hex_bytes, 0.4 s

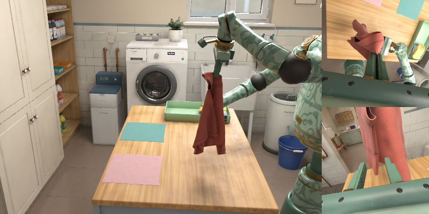R 255 565 1216, -10 12 -99, -99 0 10, 42. L 223 298 1152, -8 95 31, 6 -31 95, 3. Base. Camera 778, 0 36 93, 100 -1 0

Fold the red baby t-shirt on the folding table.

7FA7FE82C8008008009F2800800800800800800FBC800800800
